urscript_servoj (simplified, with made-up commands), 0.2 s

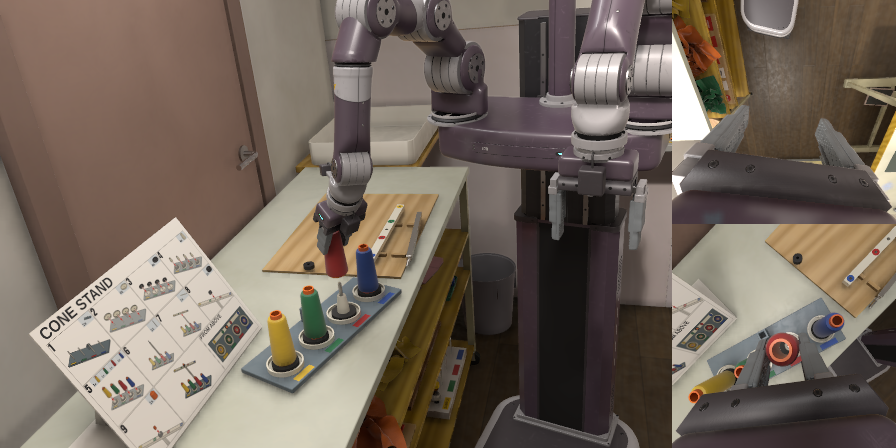R joints 11 39 26 103 -60 34 -21, 356 -357 199, -21 -45 -87, -91 40 1, 41. L joints -1 21 17 98 0 43 1, 458 181 346, 0 0 -100, 0 100 0, 94. Torso joints 890. Base. Camera 1331 353 795, -74 -53 -42, -52 84 -13
right: servoj([0.1918, 0.6827, 0.4547, 1.8038, -1.0409, 0.5983, -0.3589])
right: rq_move(144)
left: servoj([-0.0187, 0.3750, 0.3019, 1.7064, -0.0011, 0.7584, 0.0194])
left: rq_move(0)
set_torso([0.890])
set_base([0.000, 0.000, 0.0000])

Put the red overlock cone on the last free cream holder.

right: servoj([0.1886, 0.7117, 0.4753, 1.7772, -1.0694, 0.5875, -0.3213])
right: rq_move(155)
set_base([0.000, 0.000, 0.0004])
